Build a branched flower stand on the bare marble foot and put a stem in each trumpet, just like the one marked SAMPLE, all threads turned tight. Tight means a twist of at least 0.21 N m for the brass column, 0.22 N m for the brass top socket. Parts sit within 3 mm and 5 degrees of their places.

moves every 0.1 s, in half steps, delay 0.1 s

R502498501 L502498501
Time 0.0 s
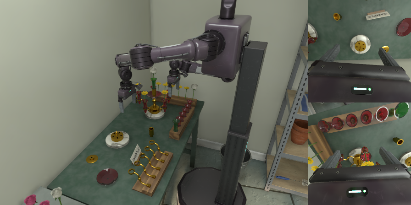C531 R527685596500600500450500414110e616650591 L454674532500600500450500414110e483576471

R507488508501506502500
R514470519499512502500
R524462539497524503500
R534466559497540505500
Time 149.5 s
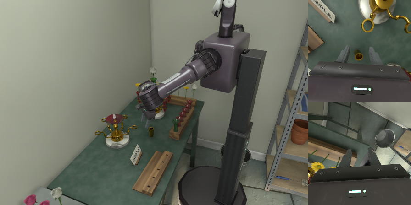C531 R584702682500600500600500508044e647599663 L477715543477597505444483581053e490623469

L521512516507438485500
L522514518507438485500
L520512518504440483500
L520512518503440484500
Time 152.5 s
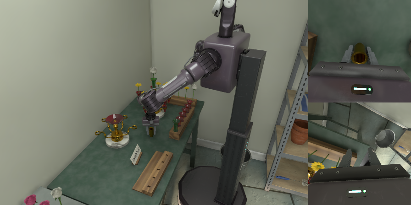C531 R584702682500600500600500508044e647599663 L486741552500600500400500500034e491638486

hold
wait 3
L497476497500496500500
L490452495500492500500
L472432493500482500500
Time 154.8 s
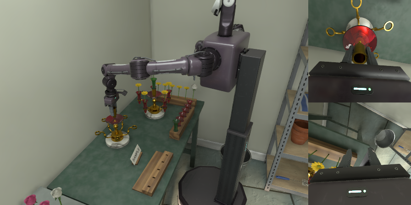C531 R584702683500600500600500508044e647599663 L428693543500600500474500404034e479598493

L503506497500500500500
hold
hold
L503504497
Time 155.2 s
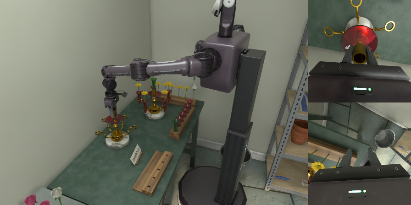C531 R584702682500600500600500508044e648599662 L428695543500600500474500403034e479600494

L504510499
L504512499
L504510499
L505510496
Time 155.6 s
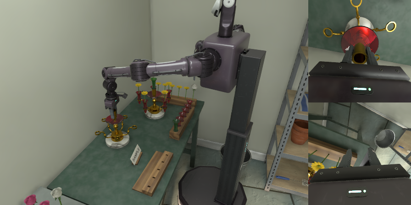C531 R584702682500600500600500508044e648599662 L428698543500600500474500403034e479602494

L503510497
L503508497
L502506499e500502513
Le499498513
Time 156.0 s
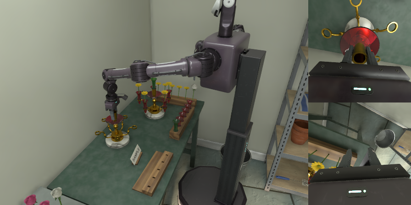C531 R584702682500600500600500508044e648599662 L428700543500600500474500403034e479602495

L504502499
hold
hold
L504502499500544500500
L504502499500588500500
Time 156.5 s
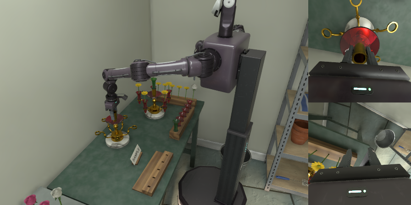C531 R584702682500600500600500508044e648600662 L428700543500600500474500403034e479602495

L504502499500602500500e499484515
L504502499500604500500
L504502499500606500500
L503502497500604500500
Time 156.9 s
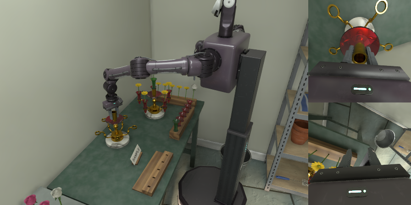C531 R584702682500600500600500508044e648600662 L428700543500600500412500453034e478598497

L503502497500604500500e498502507
L503502497500604500500
L503502497500604500500e498504507
L504502499500604500500
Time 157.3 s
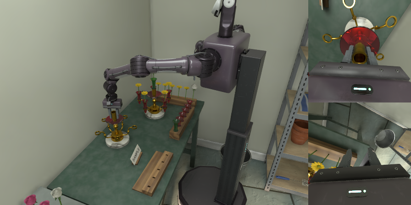C531 R584702682500600500600500508044e648600662 L429700543500600500405500530034e478597497

L504502499500604500500e499502509
L504502499500604500500e498508505
L503502497500604500500
L503502497500604500500e502504510
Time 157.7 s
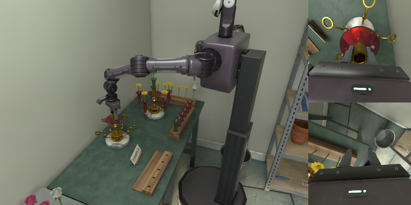C531 R584702682500600500600500508044e648600662 L429700543500600500454500589034e478596497

L503502497500604500500e500512504
L504502499500602500500
L504502499500604500500e499502509
L504502499500604500500e500510506
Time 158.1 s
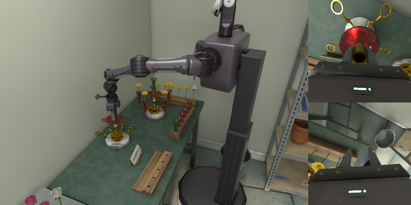C531 R584702682500600500600500508044e648599662 L429700543500600500522500598034e478596497

L504502499500604500500
L504502499500604500500e500500511
L504502499500604500500e499506509
Re491496504 L504502499500602500500e500508506
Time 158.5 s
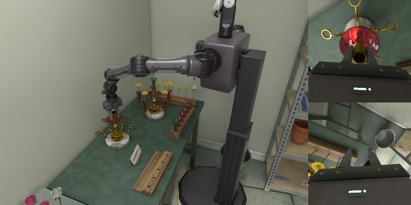C531 R584702682500600500600500508044e647599662 L429700542500600500590500544034e478597497

L504502499500602500500e502504510
L504502499500604500500
L504502499500604500500
L504502499500596500500
